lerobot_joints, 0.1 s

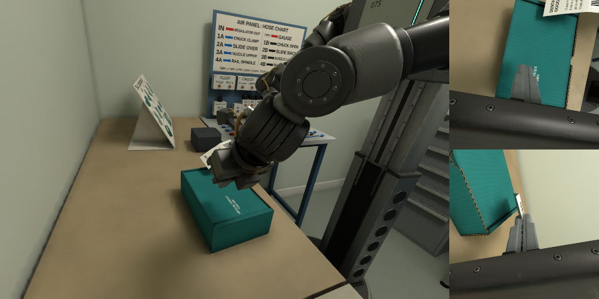R joints 43 14 -104 88 54 -43 -45, 573 20 149, 90 35 -27, 27 5 96, 0. L joints 75 31 -102 60 -40 25 48, 652 206 141, 13 -59 -80, -98 -22 0, 0. Torso joints 931. Base. Camera 769 578 394, -26 -87 -41, -96 25 10
{"right_j1.pos": 42.8, "right_j2.pos": 13.5, "right_j3.pos": -103.9, "right_j4.pos": 88.3, "right_j5.pos": 54.4, "right_j6.pos": -43.5, "right_j7.pos": -45.1, "right_grip.pos": 0, "left_j1.pos": 75.0, "left_j2.pos": 30.8, "left_j3.pos": -102.2, "left_j4.pos": 59.8, "left_j5.pos": -39.8, "left_j6.pos": 25.0, "left_j7.pos": 48.2, "left_grip.pos": 0, "t1.pos": 930.6, "forward.pos": 0.0, "left.pos": 0.0, "turn_left.pos": 0.0}

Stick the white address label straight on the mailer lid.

{"right_j1.pos": 42.9, "right_j2.pos": 6.6, "right_j3.pos": -102.4, "right_j4.pos": 81.4, "right_j5.pos": 50.6, "right_j6.pos": -44.3, "right_j7.pos": -43.2, "right_grip.pos": 0, "left_j1.pos": 75.0, "left_j2.pos": 30.8, "left_j3.pos": -102.2, "left_j4.pos": 59.7, "left_j5.pos": -39.8, "left_j6.pos": 25.0, "left_j7.pos": 48.1, "left_grip.pos": 0, "t1.pos": 930.5, "forward.pos": -0.1, "left.pos": 0.0, "turn_left.pos": 0.0}
